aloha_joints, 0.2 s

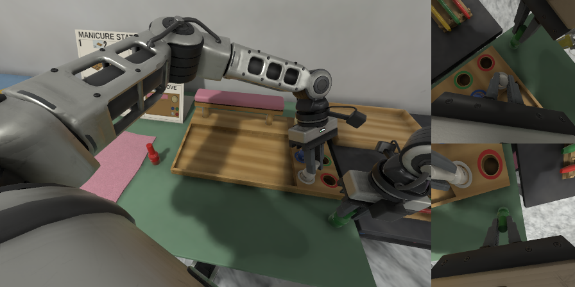R joints 70 41 -78 114 -105 94 52, 385 -137 845, 0 0 -100, 33 -94 0, 17. L joints 92 12 -109 70 128 -62 -75, 462 -46 859, -25 -43 -87, -87 50 0, 17. Torso joints 362. Base. Head 31 48. Camera 107 41 1234, 58 35 -74, 52 -86 0
[1.604, 0.207, -1.897, 1.223, 2.241, -1.089, -1.307, 0.16, 1.217, 0.715, -1.368, 1.992, -1.824, 1.649, 0.905, 0.16, 0.362, 0.000, 0.000, 0.000, 0.544, 0.834]

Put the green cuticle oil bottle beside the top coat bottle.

[1.595, 0.211, -1.895, 1.226, 2.235, -1.078, -1.313, 0.36, 1.218, 0.715, -1.368, 1.992, -1.824, 1.651, 0.905, 0.00, 0.362, 0.000, 0.000, 0.000, 0.543, 0.833]
